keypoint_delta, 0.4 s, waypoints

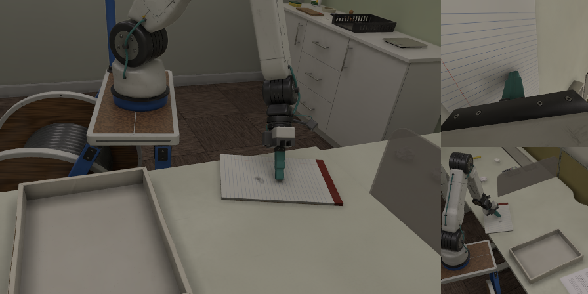R 202 551 809, 5 82 -57, 7 -57 -82, 0. Camera 574, 4 51 86, 100 -8 0

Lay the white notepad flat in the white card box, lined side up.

R495506532505503506509498499
